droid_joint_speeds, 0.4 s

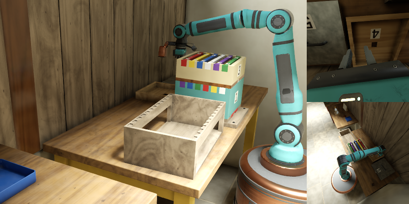R joints 25 8 97 0 75 -14, 671 -282 160, 0 1 -100, 19 98 1, 36. Camera 673 1708 609, 7 -94 -32, -100 -9 3

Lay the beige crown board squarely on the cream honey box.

[0.06, 0.19, 0.02, -0.01, -0.22, 0.24, 0.67]
